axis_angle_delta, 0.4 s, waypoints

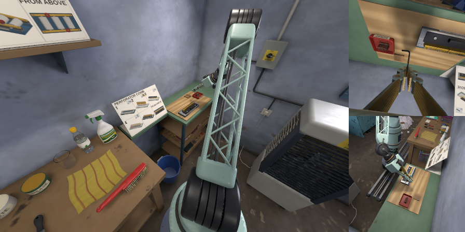R 609 -816 1014, 71 2 -70, -6 100 -3, 3. Base. Camera 36 147 1600, 50 -57 -65, -75 -66 0

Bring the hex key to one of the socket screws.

position: -4.5 0.2 -0.5; rotation: 0.74 -0.16 -0.66 44.1; gripper: 0.0
base: 0.0 0.0 0.0
